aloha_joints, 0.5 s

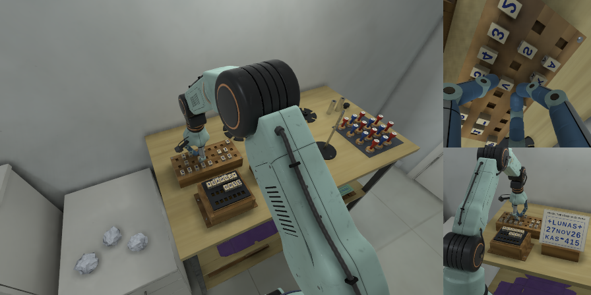R joints -4 41 81 -1 45 4, 595 36 81, 10 0 -100, 100 1 10, 18, tips 0 -36 146, 7 3 146, -7 3 146. Torso joints 275. Base. Camera 46 177 705, 63 -28 -73, -41 -91 0
[-0.062, 0.710, 1.406, -0.023, 0.792, 0.071, 0.13, 0.000, -0.036, 0.146, 0.007, 0.003, 0.146, -0.007, 0.003, 0.146, 0.275, 0.000, 0.000, 0.000]

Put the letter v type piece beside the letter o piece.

[-0.062, 0.719, 1.412, -0.023, 0.773, 0.071, 0.11, 0.000, -0.036, 0.147, 0.005, 0.003, 0.145, -0.006, 0.003, 0.146, 0.275, 0.000, 0.000, 0.000]
